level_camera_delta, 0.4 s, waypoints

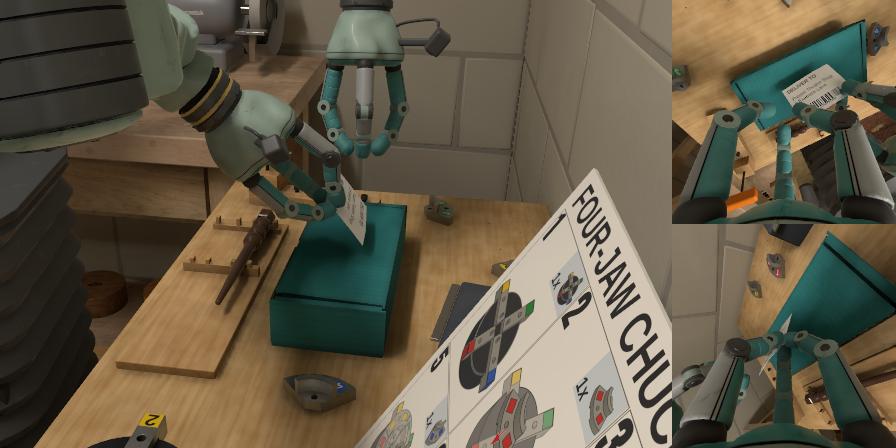R -4 305 694, 69 71 17, -73 67 15, 0, tips 0 -8 146, 5 4 146, -6 4 146. L 35 275 793, 0 97 -23, -3 -23 -97, 24, tips 0 20 146, 17 -10 147, -17 -10 147. Camera 430, 1 43 90, 100 -2 0

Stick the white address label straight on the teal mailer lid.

R500514499486504503500t500508496i490493493m510494494 L498516496507476502502t500500500i500499500m500500500
